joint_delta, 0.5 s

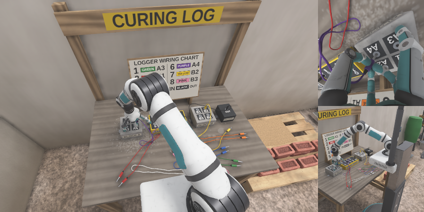R joints -25 60 81 -13 44 31, 618 222 108, 1 -17 -99, 100 7 0, 9, tips 0 -13 132, 89 -29 145, 7 9 130, -7 11 132, -89 -29 145. Torso joints 884. Base. Camera 20 176 976, 63 -12 -76, -18 -98 0

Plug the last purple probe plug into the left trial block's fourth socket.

R498514482511501493491t500505496i500500500m499499499r504494495l500500500 B500500500
